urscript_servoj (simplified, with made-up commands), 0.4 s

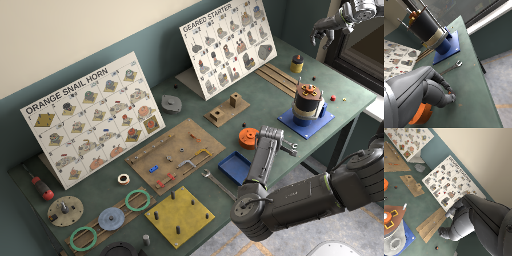R joints 121 62 -118 113 79 -54 41, 532 -238 272, 0 0 -100, 97 26 0, 15, tips 13 20 104, 13 58 106, 5 36 62, -8 34 56, -18 33 50. L joints 38 41 -66 110 52 -53 -2, 430 53 17, 0 0 -100, -46 89 0, 0, tips 13 -30 104, 14 -48 105, 5 -37 57, -8 -33 51, -17 -33 46. Torso joints 762. Base. Camera -83 862 1164, 51 -43 -74, -66 -76 -1
right: servoj([2.1039, 1.0785, -2.0659, 1.9752, 1.3825, -0.9342, 0.7141])
right: rq_move(208)
right: set_thumb([0.013, 0.020, 0.104])
right: set_index([0.013, 0.058, 0.106])
right: set_middle([0.005, 0.036, 0.062])
right: set_ring([-0.008, 0.034, 0.056])
right: set_little([-0.018, 0.033, 0.050])
left: servoj([0.6711, 0.7093, -1.1590, 1.9187, 0.9060, -0.9211, -0.0350])
left: rq_move(255)
left: set_thumb([0.013, -0.030, 0.104])
left: set_index([0.014, -0.048, 0.105])
left: set_middle([0.005, -0.037, 0.057])
left: set_ring([-0.008, -0.033, 0.051])
left: set_little([-0.017, -0.033, 0.046])
set_torso([0.762])
set_base([0.000, 0.000, 0.0000])

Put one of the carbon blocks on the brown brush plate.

right: servoj([2.1066, 1.1327, -2.0655, 1.9575, 1.4105, -0.9343, 0.6309])
right: rq_move(207)
right: set_thumb([0.013, 0.020, 0.105])
right: set_little([-0.017, 0.033, 0.050])
left: servoj([0.7079, 0.7250, -1.1366, 1.9793, 0.9333, -0.9812, -0.0023])
left: set_thumb([0.014, -0.040, 0.101])
left: set_index([0.015, -0.038, 0.101])
left: set_middle([0.005, -0.037, 0.054])
left: set_ring([-0.008, -0.034, 0.048])
left: set_little([-0.017, -0.034, 0.043])
set_base([0.000, 0.000, 0.0001])
